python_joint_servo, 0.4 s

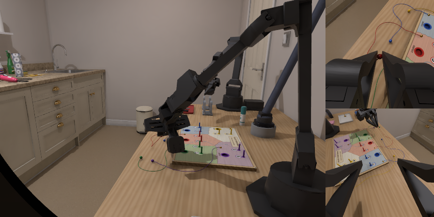R joints 53 -9 132 87 11 86, 289 -103 161, 34 77 -54, 91 -40 1, 66. L joints 20 9 125 70 31 79, 421 233 61, 30 -63 -72, -90 -44 2, 8. Camera 304 932 347, 15 -95 -25, -99 -16 0
right.servo_j([0.925, -0.160, 2.302, 1.511, 0.188, 1.498])
right.gripper.move(0.066)
left.servo_j([0.349, 0.149, 2.187, 1.221, 0.546, 1.377])
left.gripper.move(0.008)

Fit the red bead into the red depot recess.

left.servo_j([0.429, 0.168, 2.060, 1.061, 0.551, 1.634])
left.gripper.move(0.000)
